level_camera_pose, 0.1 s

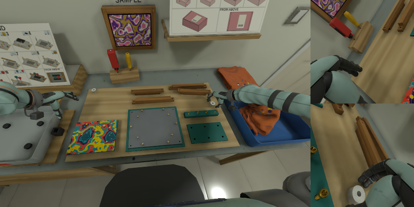R 348 551 398, 1 100 1, -57 0 82, 44, tips 13 11 104, 18 67 105, 3 67 105. L -369 412 271, 0 100 0, -27 0 -96, 81, tips 13 10 103, 18 -89 104, 3 -90 105. Base. Camera 579, 1 81 58, 100 -1 0
R587638350501600501443500582044t500500500i500500500m500500500 L408603318500600500473500404081t500500500i500500500m500500500 B500500500

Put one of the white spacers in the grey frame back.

R587638350501600501442500582036t500506500i500494500m500495500
